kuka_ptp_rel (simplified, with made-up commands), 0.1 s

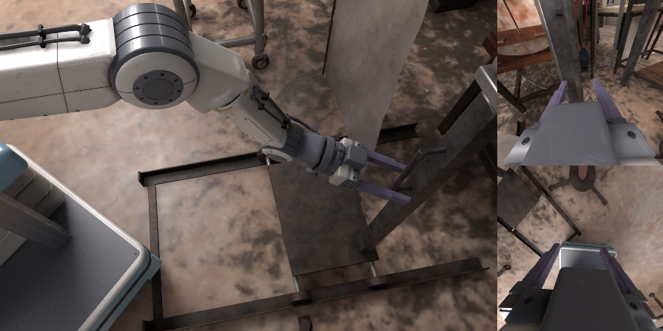R joints -42 31 104 0 45 42, 600 106 764, 0 0 -100, 0 -100 0, 80. L joints 50 87 67 -37 -51 16, 816 639 591, 90 33 -29, 34 -94 -1, 50. Torso joints 526. Camera 755 274 1186, -30 35 -88, 82 57 -5

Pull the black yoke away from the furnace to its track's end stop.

L: PTP_REL {A1 0.01, A2 -0.19, A3 -0.04, A4 -0.43, A5 0.59, A6 0.52}
L: GRIP(10.1)
